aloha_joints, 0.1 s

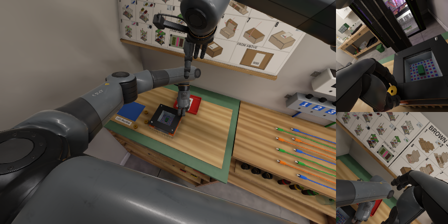R joints 96 44 -62 101 -111 94 -105, 504 49 453, 0 0 -100, 100 0 0, 96, tips 17 -13 122, 29 106 123, 6 107 125, -18 107 121. L joints 67 22 -72 53 108 -94 -121, 542 62 102, -1 -2 -100, 95 31 -1, 18, tips 17 -29 123, 25 -64 124, 6 -64 124, -14 -42 57. Torso joints 769. Base. Head 16 56. Camera 120 19 712, 54 15 -83, 28 -96 0
[1.164, 0.378, -1.263, 0.924, 1.881, -1.645, -2.118, 0.19, 0.017, -0.029, 0.123, 0.025, -0.064, 0.124, 0.006, -0.064, 0.124, -0.014, -0.042, 0.057, 1.670, 0.762, -1.077, 1.756, -1.938, 1.635, -1.841, 1.00, 0.017, -0.013, 0.122, 0.029, 0.106, 0.123, 0.006, 0.107, 0.125, -0.018, 0.107, 0.121, 0.769, 0.000, 0.000, 0.000, 0.279, 0.977]

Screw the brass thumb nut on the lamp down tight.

[1.205, 0.328, -1.324, 0.879, 1.863, -1.705, -2.256, 0.04, 0.018, -0.043, 0.120, 0.025, -0.059, 0.123, 0.006, -0.058, 0.122, -0.013, -0.042, 0.057, 1.674, 0.757, -1.077, 1.754, -1.937, 1.638, -1.838, 1.00, 0.017, -0.013, 0.122, 0.029, 0.106, 0.124, 0.006, 0.107, 0.125, -0.018, 0.107, 0.121, 0.768, 0.000, 0.000, 0.000, 0.280, 0.977]
